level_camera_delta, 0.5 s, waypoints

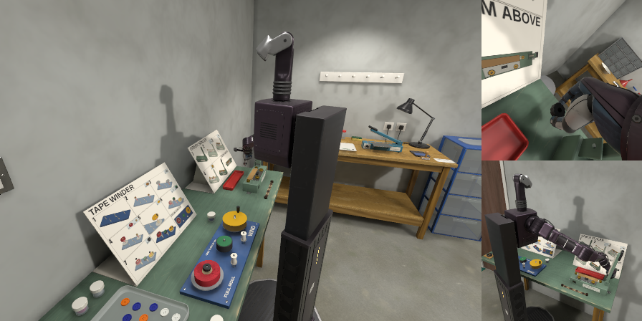R 39 626 1482, 0 100 1, 5 -1 100, 12, tips 13 22 104, 14 55 105, 5 37 56, -8 34 51, -18 33 46. Base. Camera 686, 0 38 93, 100 -1 0

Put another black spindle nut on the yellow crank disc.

R466475390499458499488t501515495i501485495m500501497r500502496l500501498 B500500500
